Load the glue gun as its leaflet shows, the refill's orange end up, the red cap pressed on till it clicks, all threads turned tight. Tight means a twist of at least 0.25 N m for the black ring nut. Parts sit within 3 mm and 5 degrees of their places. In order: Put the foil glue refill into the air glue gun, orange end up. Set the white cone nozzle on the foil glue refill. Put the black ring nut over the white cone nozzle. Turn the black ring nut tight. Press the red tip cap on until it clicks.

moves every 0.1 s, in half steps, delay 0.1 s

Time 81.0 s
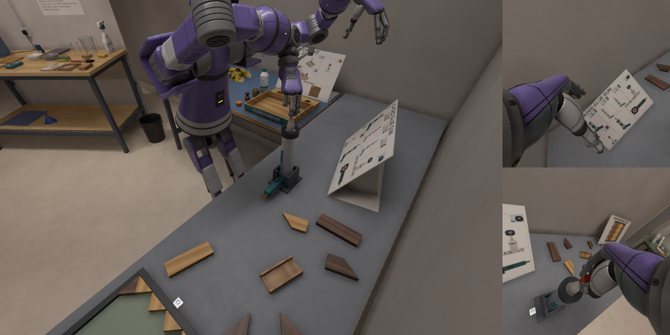C542 R533597429501600500504500400009t515536623i524559625m505560624r490543556e479526407 L595552474500600500426500567096t515512623i521394624m504394625r487393622e569559541

hold
R502512501
hold
R500504500
R500496500
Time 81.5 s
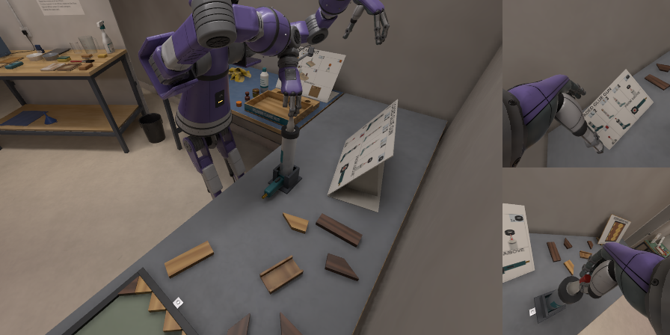C542 R533597429501600500504500400009t514536623i524559625m505560624r490543556e479526407 L595552474500600500426500567096t515512623i521394624m504394625r487393622e569559541

R500492500
R500488500t502512496i498493497m501493497
hold
hold
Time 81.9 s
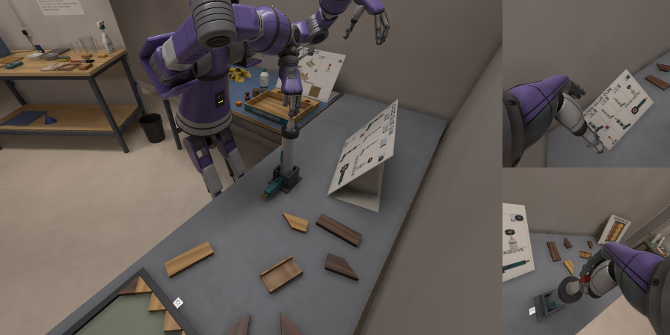C542 R533596429500600500505500400010t515535623i524559625m506561625r490543556e478526407 L595552474500600500426500567096t515512623i521394624m504394625r487393622e570559541

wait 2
Rt500507498i499496498m500496498
R502492501500502500500t499500500i500499500m500499500
R502492501500504500500t500499500i500501500m500501500
R499492502t500499500i500501500m500501500
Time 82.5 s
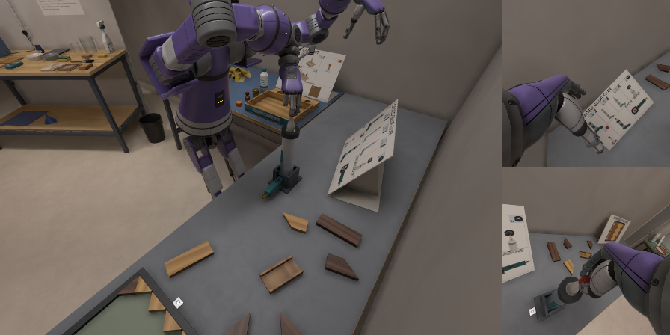C542 R533596429501600500503500400013t515534624i524560625m506563626r490543556e478526407 L595552474500600500426500568096t515512623i521394624m504394625r487393622e569559541

R499482502t501498500i500503500m500501499
R496464500499496502500t500497500i500503500m500502499
R483438493t500491500i500509500m500508499r500499504e467466497 Le501500498
R465422485500498500500t500485500i500514500m500513500r500499505e447458488
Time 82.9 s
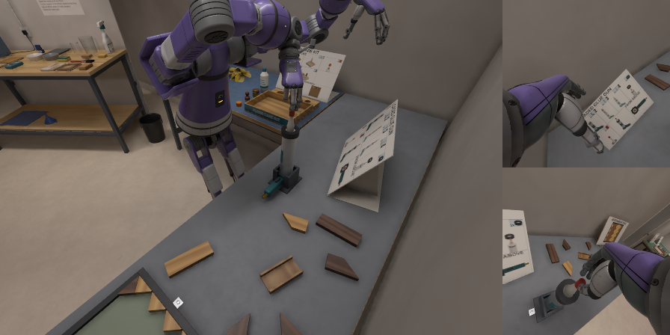C542 R533590429500600500504500400018t515531624i524563625m506565625r490543556e477523407 L595552474500600500426500567096t515512623i521394624m504394625r487393622e569559541

R440428473t500481501i500518501m500517501r500499506e423450482
R416444461t500484501i500515501m500513501r500499505e401448476
R404468455m500508500r500499505e400470466
R400482453e398492456
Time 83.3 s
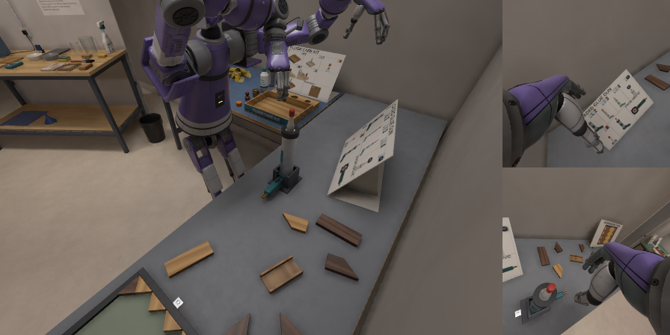C542 R519576423501600500505500400056t515512625i524582626m507582626r490541563e461513404 L595552474500600500426500568096t515512623i521394624m504394625r487393622e570559541

R400496453e399506454
R406506456e404514459
R429516467
R458520481
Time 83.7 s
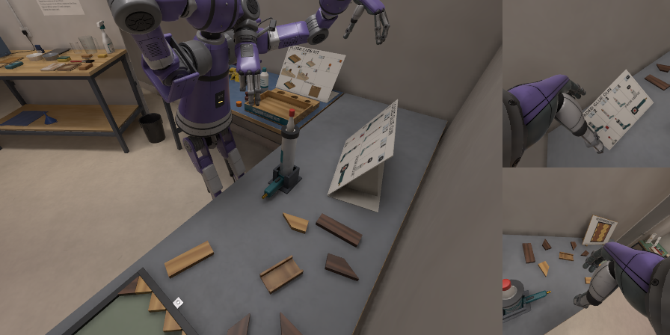C542 R498575413501600500505500400060t515509625i524584626m507584625r490541566e440514395 L595552474500600500426500568096t515512623i521394624m504394625r487393622e570559541

R483512493
hold
R500500500
hold
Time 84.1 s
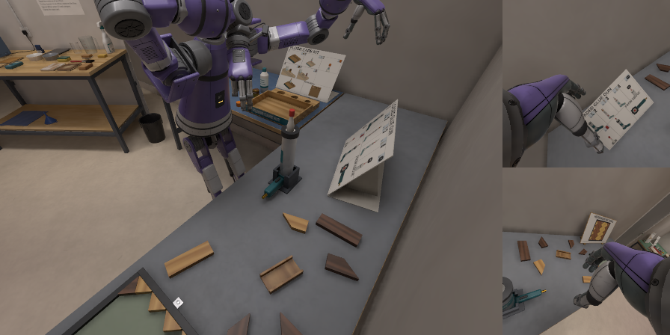C542 R495577412501600500505500400060t515509625i524584626m507584625r490541566e434516392 L595552474500600500426500567096t515512623i521394624m504394625r487393622e570559541

hold
hold
hold
hold
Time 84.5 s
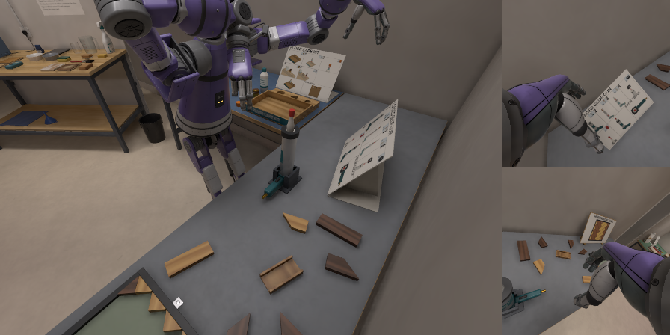C542 R495577412500600500504500400060t515509625i524584626m507584625r490541566e435516392 L595552474500600500426500567096t515512623i521394624m504394625r487393622e570559541

hold
hold
hold
hold
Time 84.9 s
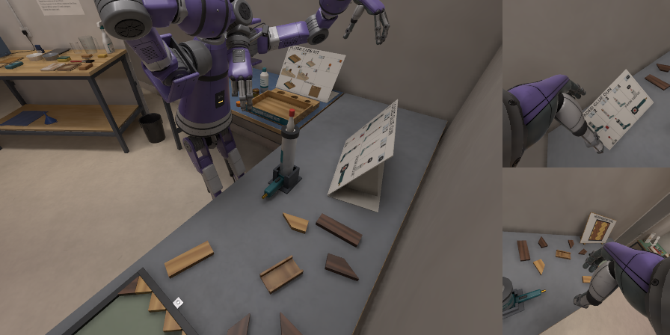C542 R495577412500600500504500400060t515509625i524584626m507584625r490541566e435516392 L595552474500600500426500567096t515512623i521394624m504394625r487393622e570559541

done
